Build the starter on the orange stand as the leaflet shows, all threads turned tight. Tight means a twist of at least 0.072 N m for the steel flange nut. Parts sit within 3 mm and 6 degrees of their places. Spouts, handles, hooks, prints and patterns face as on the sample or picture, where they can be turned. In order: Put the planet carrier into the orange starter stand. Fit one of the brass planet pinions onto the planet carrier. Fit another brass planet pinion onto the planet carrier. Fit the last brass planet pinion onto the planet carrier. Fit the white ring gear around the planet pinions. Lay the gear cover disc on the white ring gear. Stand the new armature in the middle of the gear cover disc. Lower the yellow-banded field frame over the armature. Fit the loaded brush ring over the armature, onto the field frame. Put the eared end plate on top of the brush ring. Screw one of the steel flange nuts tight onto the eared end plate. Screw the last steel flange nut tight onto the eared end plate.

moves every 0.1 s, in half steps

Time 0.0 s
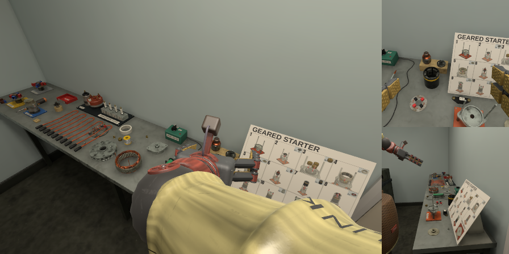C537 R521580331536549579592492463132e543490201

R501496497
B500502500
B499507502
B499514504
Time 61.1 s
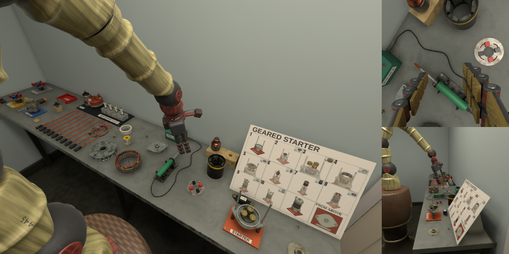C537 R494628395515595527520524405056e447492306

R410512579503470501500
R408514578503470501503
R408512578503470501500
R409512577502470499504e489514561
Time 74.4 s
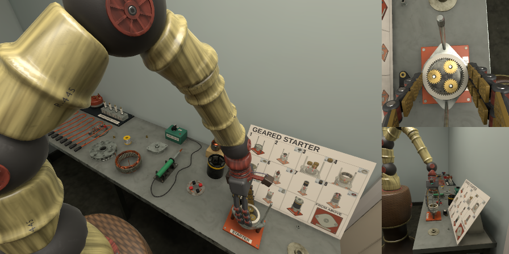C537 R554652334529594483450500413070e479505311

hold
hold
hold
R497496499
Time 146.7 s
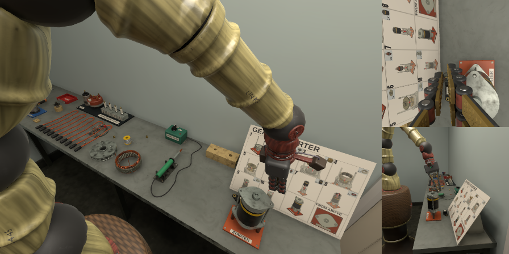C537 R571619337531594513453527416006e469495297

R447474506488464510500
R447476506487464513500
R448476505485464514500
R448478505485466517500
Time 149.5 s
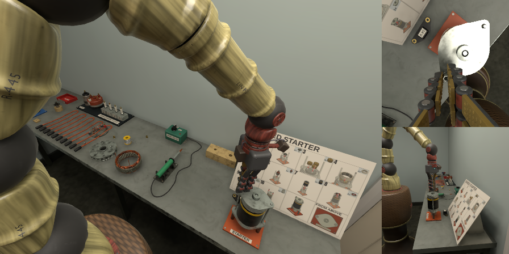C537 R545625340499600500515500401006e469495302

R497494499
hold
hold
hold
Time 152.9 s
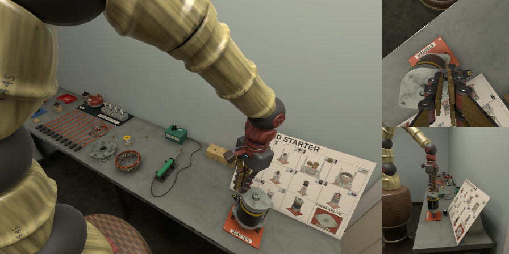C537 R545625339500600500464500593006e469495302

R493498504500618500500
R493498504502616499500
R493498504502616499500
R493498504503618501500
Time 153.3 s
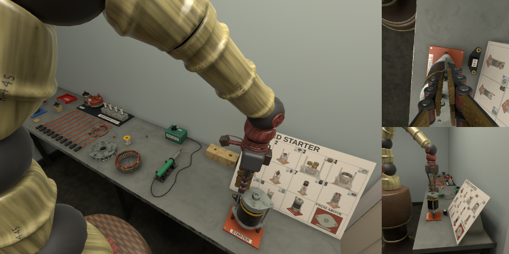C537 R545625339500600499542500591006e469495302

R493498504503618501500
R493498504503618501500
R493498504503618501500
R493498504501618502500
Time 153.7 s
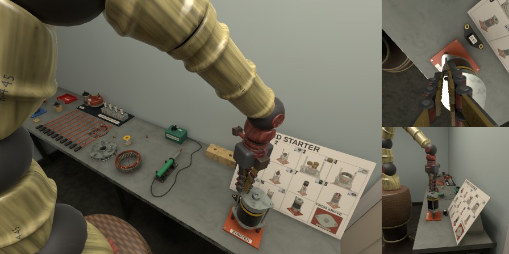C537 R545625340500600500595500532006e469495302

R494498506501618502500
R494498506500618500500
R496498505502618499500
R496498505502610499512
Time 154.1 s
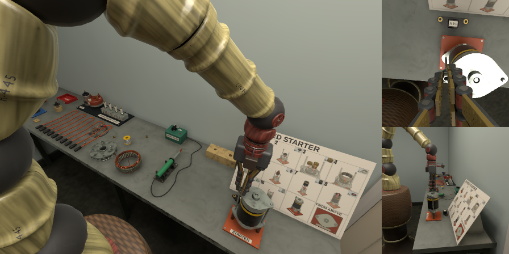C537 R545625340500600500588500453006e469495302

R495496503503572501500
R495496503501530502500
hold
hold
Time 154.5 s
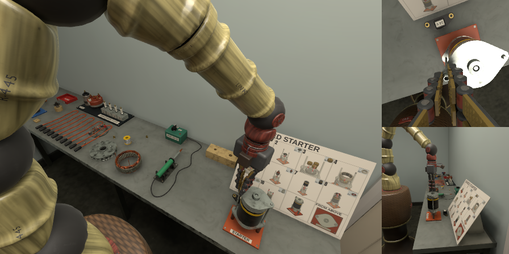C537 R545625340499600500569500428010e469495302

hold
hold
R499498498
R499498498502494499500
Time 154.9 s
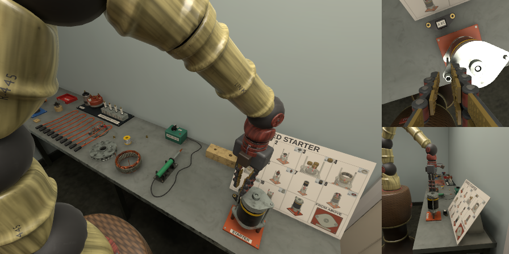C537 R544625341499600500569501428018e469495302

R496498498502456499500
R496496498500414500500
R496496498500390500500
R497496499500384500500
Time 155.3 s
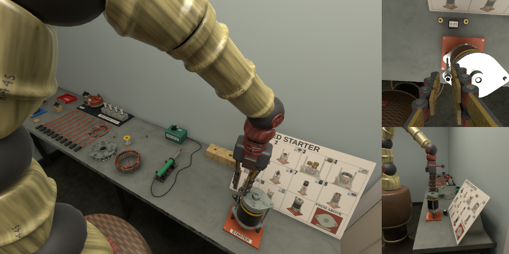C537 R544625340499600501591501459018e469495302

R498496497502384499500
R498496497502384499500
R498498497500384500500
R499498498500384500500
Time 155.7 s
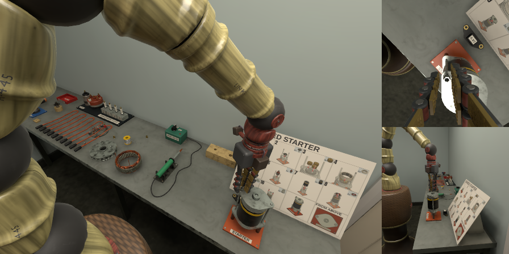C537 R544625340499600501588500547018e469495301

R500498500500384500500
R499496498502386499500
R499496498500386500500
R499496498500384500500
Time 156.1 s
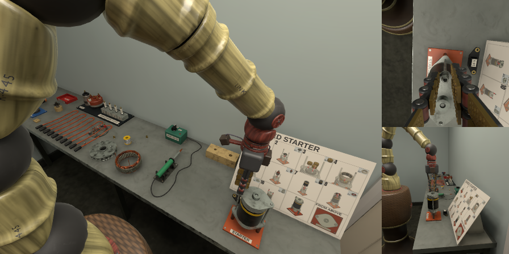C537 R545625340499600500528500596018e469495301

R497496499500384500500
R497498499502384499500
R499496498502384499500
R500496500500384500500
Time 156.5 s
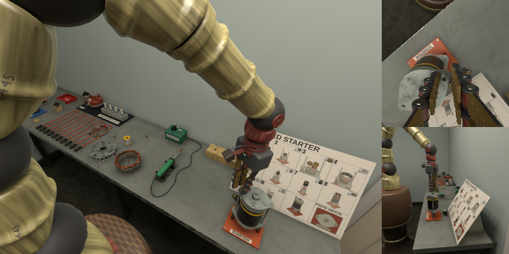C537 R545625340500600501449499586018e469495301

R500496500499386498500
R498498501500386500500
R497498499502384499500
R497496499502384499500
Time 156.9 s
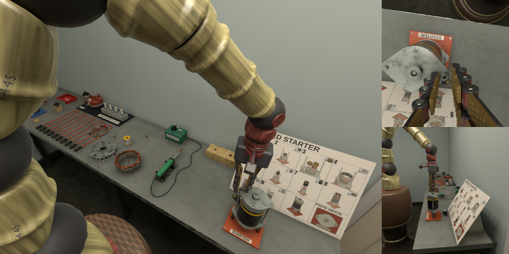C537 R545625340500600501403500524018e469495301

R497496499500384500500
R497496502500386500500
R497498502500384500500
R497498499502384499500
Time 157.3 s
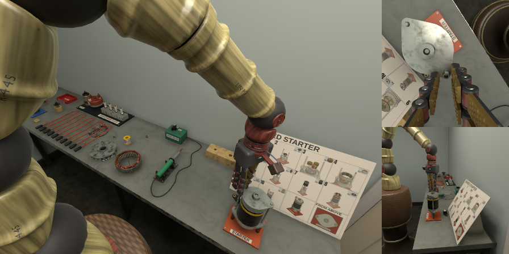C537 R545625341499600501416500446018e469495302

R496498498502384499500
R496496498502392499500
R497496499499430498500
R497496499499472498500
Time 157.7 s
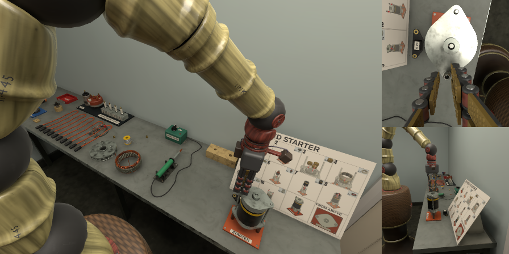C537 R545625340500600501470501405018e469495301

hold
R497498499500500500481
hold
hold
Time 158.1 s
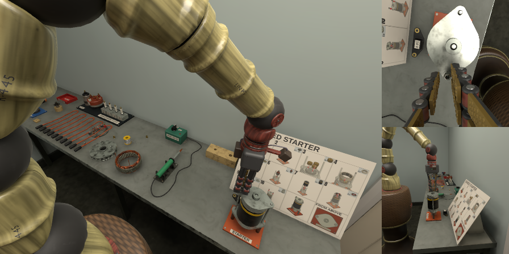C537 R545625341500600501472500404017e469495302

hold
hold
hold
hold
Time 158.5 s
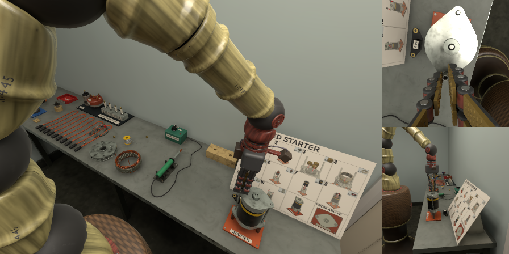C537 R545625340500600500472500404009e469495302

hold
hold
hold
R499494506502544499500
R500494504502590499500
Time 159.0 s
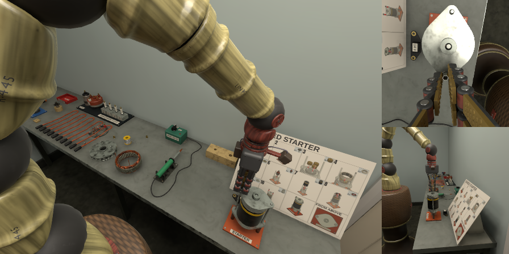C537 R545625340500600500455500411009e469495302

R499494503502614499500
R499494503502616499500
R499494503502618499500
R498494501502618499500
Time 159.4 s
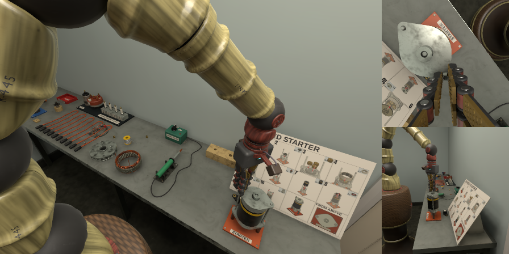C537 R545625340500600500404500471009e469495302

R498494501502616499500
R497494499500616500500
R497494499500618500500
R494494499500618500500
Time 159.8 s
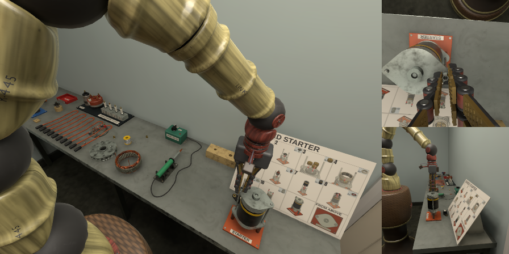C537 R545625340500600500408500539009e469495302

R494494499500618500500
R494494499500616500500
R493494500500616500500
R493496500500618500500
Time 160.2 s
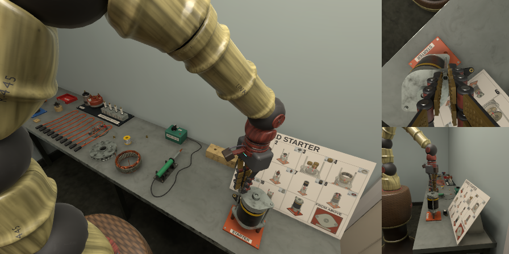C537 R546625340500600500474500597009e469495301

R491496501501618502500
R491494501501618502500
R489494502501616502500
R489496502501616502500
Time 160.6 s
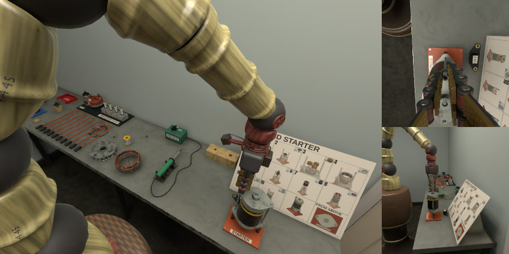C537 R545625339500600500552500585009e468495301

R491494504501616502500
R491494504501618502500
R492496505501618502500
R493496504500618500500
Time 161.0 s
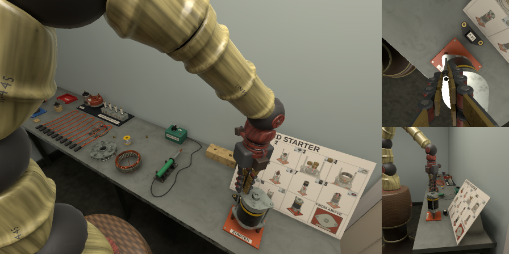C537 R545625340500600500598500521008e468495301

R493496504500616500500
R493496504500616500500
R495496503503618501500
R495496503503610501511
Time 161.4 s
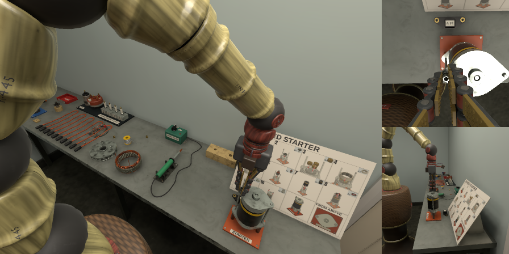C537 R545625340500600500583500445008e468495302

R495496503503572501500
R493496504500530500500
hold
hold
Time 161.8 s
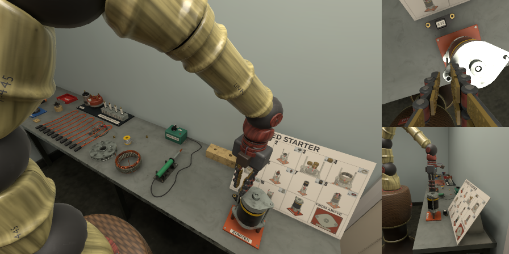C537 R544625341500600500569500428017e468495302

R499496498
R501496497503494501500
R498496497501456502500
R496496498500414500500
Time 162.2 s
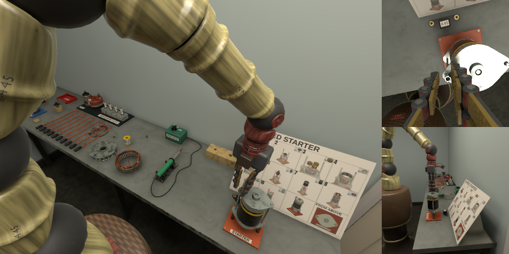C537 R544625340499600501582501443019e469495301

R496496498500390500500
R497498499502386499500
R498498497502384499500
R498496497500384500500
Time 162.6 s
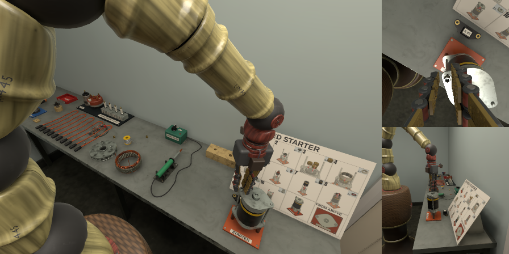C537 R544625340500600501600500508019e468495301

R498496497500384500500
R499496498500386500500
R499498498500386500500
R499496498500384500500
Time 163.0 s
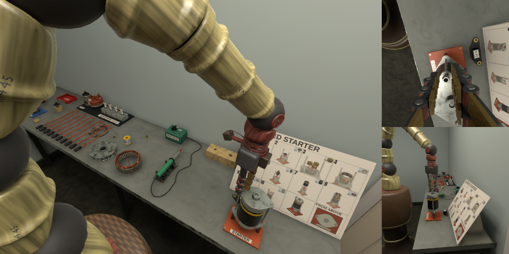C537 R545625340499600500555500583019e469495301

R497496499502384499500
R499496498502384499500
R499496498500384500500
R500496500500384500500
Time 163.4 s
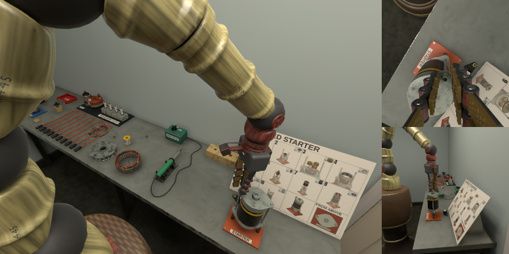C537 R545625340500600500478500597019e468495301

R498498501500384500500
R498498501502386499500
R497498499502386499500
R499496498500384500500
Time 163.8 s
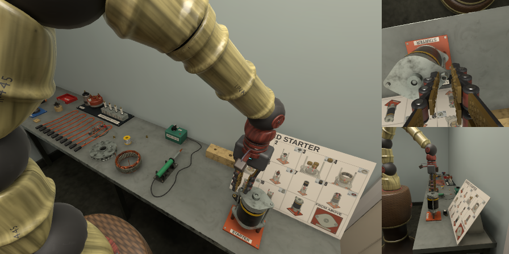C537 R545625340500600501420499560019e469496301

R499496498499384498500
R498496501499384498500
R497496502500384500500
R497496502500384500500
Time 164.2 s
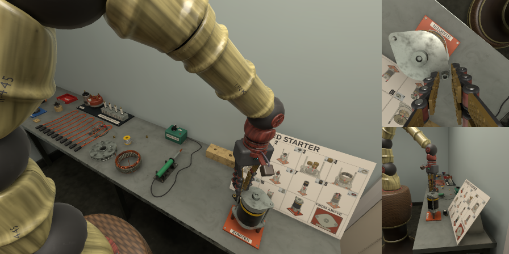C537 R545625340500600500404500473019e469496302

R498498501502386499500
R497498499502386499500
R496496498500384500500e508496505
R497496499500392500500
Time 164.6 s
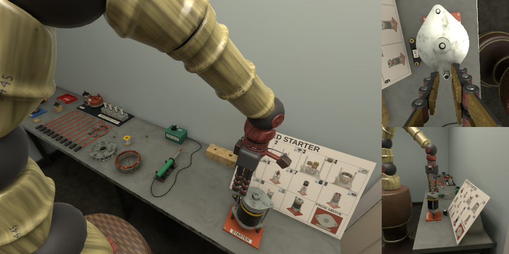C537 R545625340500600501452500412019e469495302

R497496499500430500500
R497500499500470500500
hold
R497496499500500500481
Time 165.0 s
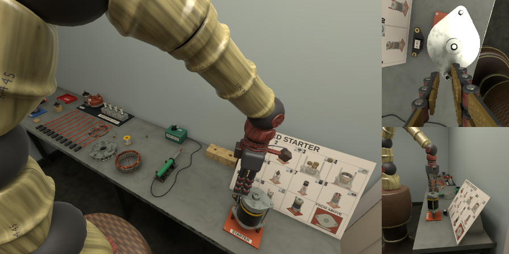C537 R545625341500600501472500404019e469495302

hold
hold
hold
hold
hold
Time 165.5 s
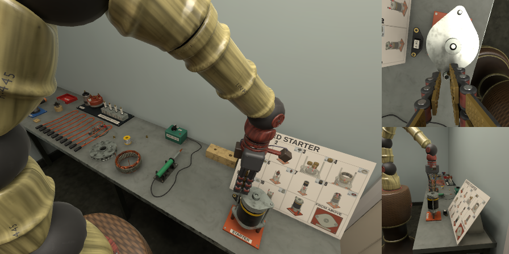C537 R545625340499600500472500404011e469495302

hold
hold
hold
hold
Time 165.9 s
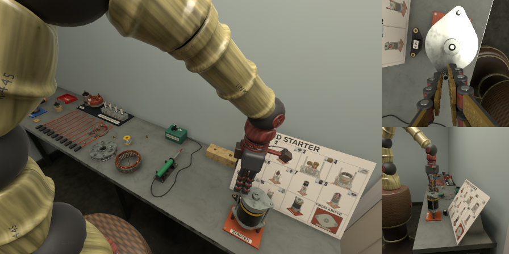C537 R545625340499600500472500404009e469495302

hold
hold
R498496504502546499500
R497496502502590499500
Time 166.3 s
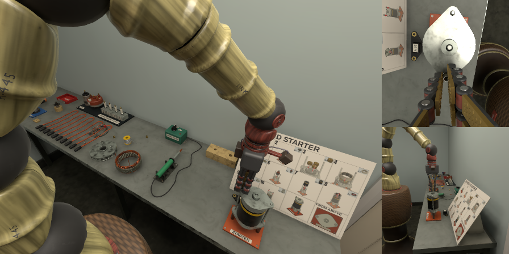C537 R545625340500600500454500411006e469495302

R497496502502614499500
R497496502502616499500
R495496503501618502500
R495496503501618502500
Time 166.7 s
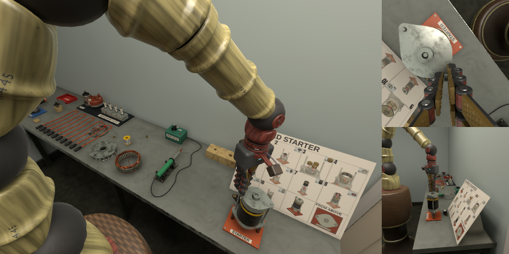C537 R545625340500600500404500471006e469495302

R495496503501616502500
R494496502502616499500
R494496502502618499500
R494496502500618500500
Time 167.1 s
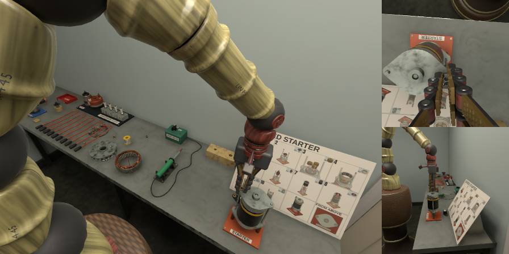C537 R545626339501600500413501549006e469495302

R494496502501616502500
R494496502501616502500
R492496503503618501500
R493496504502618499500
